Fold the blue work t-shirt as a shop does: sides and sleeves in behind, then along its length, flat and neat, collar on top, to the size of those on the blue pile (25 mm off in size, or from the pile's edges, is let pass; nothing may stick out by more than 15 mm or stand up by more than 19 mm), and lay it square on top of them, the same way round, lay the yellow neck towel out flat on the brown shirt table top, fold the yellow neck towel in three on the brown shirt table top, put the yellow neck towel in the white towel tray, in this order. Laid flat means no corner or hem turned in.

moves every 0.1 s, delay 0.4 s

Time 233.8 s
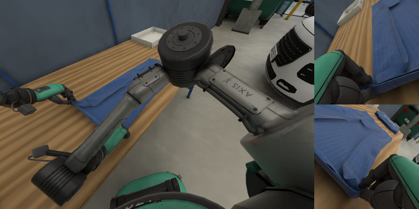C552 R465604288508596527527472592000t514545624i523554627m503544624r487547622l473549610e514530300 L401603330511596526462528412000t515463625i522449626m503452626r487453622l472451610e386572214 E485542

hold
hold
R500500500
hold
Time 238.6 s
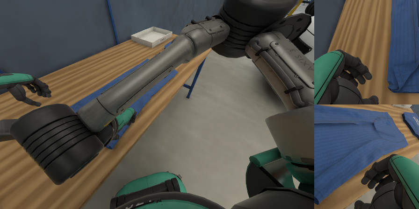C552 R476578288500600500501500600031t515524624i521569626m504569625r487569622l472572609e548507308 L392580316500600501495501400030t515476624i521430625m504431625r487430622l472428609e378555212 E485542

R538489531500494500500e565512485 L500493499499494500500
R541491534501495500500e565520480 L499493499500493500500
R543493535501495499500 L500494499500493500500
R541495534500495499500 L500496499500494500500
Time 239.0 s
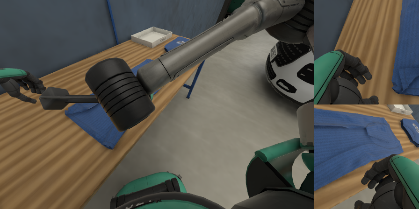C552 R490571299500600500493500600031t515524624i521569626m504569625r487569622l472572609e573505305 L392575316500600500504500400030t515476624i521430625m504431625r487430622l472428609e378554213 E485542

R538496531500495500500 L500497499500495500500
R531498525 L499499499500496500500
R523499518501498500500 L499499499500497500500
R512500510
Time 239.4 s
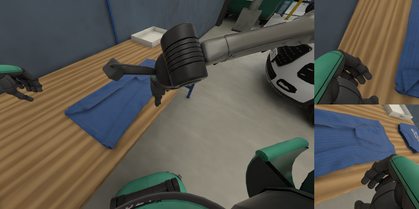C552 R507568313500600500485500599031t515524624i521569626m504569625r487569622l472572609e599513294 L391572316500600500514500401030t515476624i521430625m504431625r487430622l472428609e377554214 E485542

L500500500
hold
hold
R494501496500501500500t500498500i500502500m500503500r500503500l500502500 L501501501t500498500i500503500m500503500r500503500l500503500
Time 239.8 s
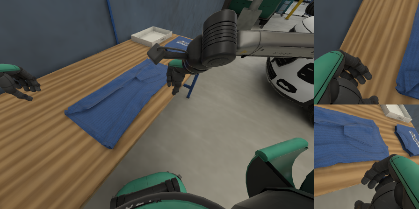C552 R519567323500600500480500598031t515524624i521569626m504569625r487569622l472572609e610520285 L391572315500600500520500402030t515476624i521430625m504431625r487430622l472428609e377554214 E485542

R488504492500502500500t500497500i500503500l500503500 L502503503500499500500t500496500i500502500m500501500
R480507487500504500500r500503500 L503505505500498500500t501486497i500507499m500504499
R474509484500506500500e470485524 L504507506500498500500t500499500i500501500m500501500
R470511480500507500500 L505508507500498500500t500491498i500506499m500504499
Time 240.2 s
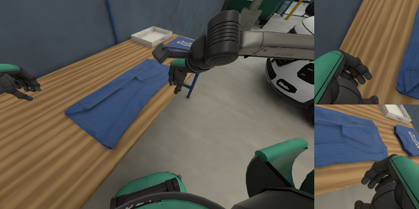C552 R519567323500600500481500598031t515524624i521570626m504569625r487569622l472572609e609519286 L391572315500600500520500402030t515476624i521430625m504431625r487430622l472429609e378554214 E485542

R467511478500507500500 L505509508500498500500t499506501i500498500m500500501
R466512477499507500500 L506509508500497500500m500499500
R466512478499508500500 L506508509i500497501
R466512477500508500500 L506508509500498500500t500503501
